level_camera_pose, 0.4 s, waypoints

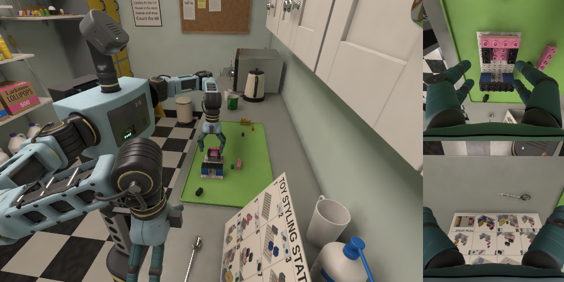R -105 414 224, 0 100 0, 12 0 99, 112, tips 19 -95 113, 19 94 113, -19 94 113, -19 -94 113. L 0 540 758, -2 99 -14, 100 1 -10, 70, tips 19 42 131, 19 -44 131, -19 -43 131, -19 43 131. Base. Camera 636, 0 55 83, 100 0 0
R474603306500600500512500599112t500500500i500500500m500500500r500500500 L500635440498599486600501490070t500500500i500500500m500500500r500500500 B500500500

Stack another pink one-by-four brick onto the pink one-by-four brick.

L508635439498599489599501488036t500481500i500518500m500519500r500481500
